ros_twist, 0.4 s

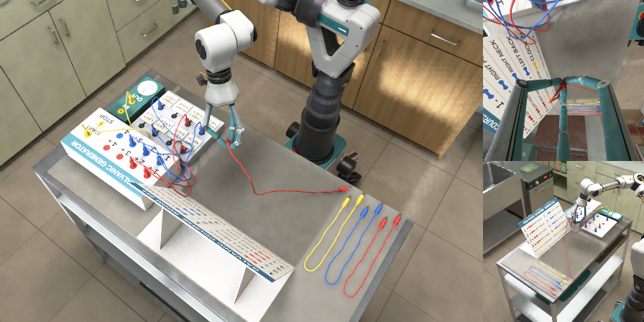R 597 34 221, 13 26 -96, -84 55 4, 8, tips 0 -9 198, 10 6 198, -8 5 199. Base. Camera 1078 501 1157, -41 -36 -84, -67 74 1

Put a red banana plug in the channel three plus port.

twist: {linear: {x: 0.143, y: -0.200, z: 0.000}, angular: {x: 0.13, y: -0.34, z: 0.22}}
gripper: {position: 0.004}
thumb: {thumb_x: 0.000, thumb_y: 0.000, thumb_z: 0.000}
index: {index_x: 0.000, index_y: 0.000, index_z: 0.000}
middle: {middle_x: 0.000, middle_y: 0.000, middle_z: 0.000}
cmd_vel: {linear: {x: 0.000, y: 0.000}, angular: {z: 0.000}}
